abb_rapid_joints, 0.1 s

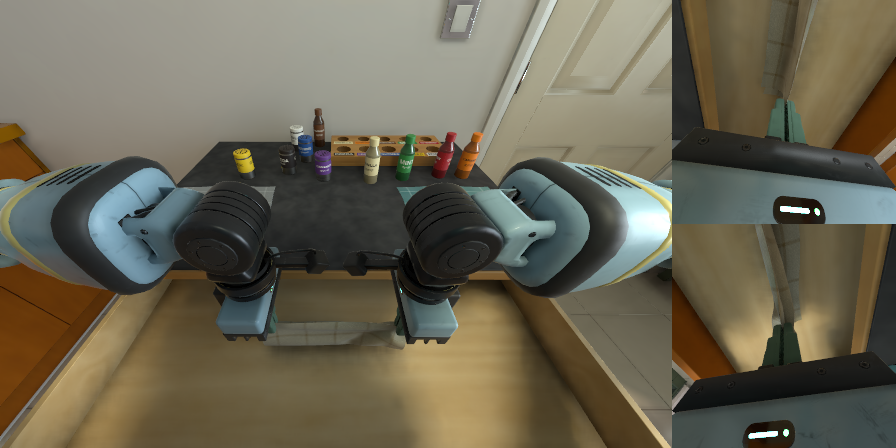R joints 130 34 -91 127 95 -89 2, 393 -106 828, 0 0 -100, 100 1 0, 2. L joints 130 34 -91 126 94 -90 2, 396 108 828, 0 1 -100, -100 0 0, 2. Torso joints 279. Base. Head 0 42. Camera 236 0 1187, 74 0 -67, 0 -100 0
T_ROB_R: MoveAbsJ [129.6,34.3,-90.7,126.5,94.5,-89.1,1.9], vmax, fine, tool0;
T_ROB_R: g_MoveTo 2.3;
T_ROB_L: MoveAbsJ [129.5,34.2,-90.7,125.9,94.5,-89.6,1.8], vmax, fine, tool0;
T_ROB_L: g_MoveTo 2.3;
Set_torso [279.4];
Set_base [0.0,0.0,0.0];
Set_head [0.1,42.0];

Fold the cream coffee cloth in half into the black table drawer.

T_ROB_R: MoveAbsJ [128.2,34.2,-91.8,129.9,92.5,-88.3,5.3], vmax, fine, tool0;
T_ROB_R: g_MoveTo 0.3;
T_ROB_L: MoveAbsJ [128.1,34.4,-91.8,129.5,92.4,-88.8,5.1], vmax, fine, tool0;
T_ROB_L: g_MoveTo 0.7;
